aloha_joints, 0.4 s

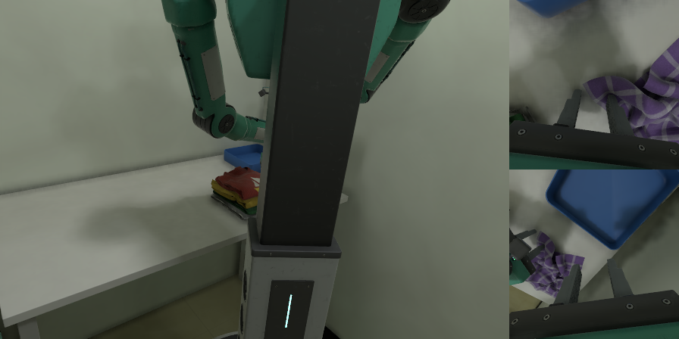R joints 49 8 -53 54 40 -87 -48, 693 -105 193, -2 -3 -100, 99 -15 -1, 38. L joints 23 -9 -47 51 6 -68 45, 532 -65 17, 15 -1 -99, 0 -100 1, 37. Torso joints 920. Base. Camera -744 168 603, 92 -11 -38, -9 -99 9
[0.409, -0.155, -0.814, 0.895, 0.098, -1.179, 0.788, 0.33, 0.852, 0.140, -0.918, 0.937, 0.694, -1.522, -0.836, 0.35, 0.920, 0.000, 0.000, 0.000]

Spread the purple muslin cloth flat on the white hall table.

[0.427, -0.163, -0.838, 0.859, 0.115, -1.162, 0.802, 0.22, 0.852, 0.139, -0.918, 0.935, 0.694, -1.522, -0.836, 0.35, 0.920, 0.000, 0.000, 0.000]
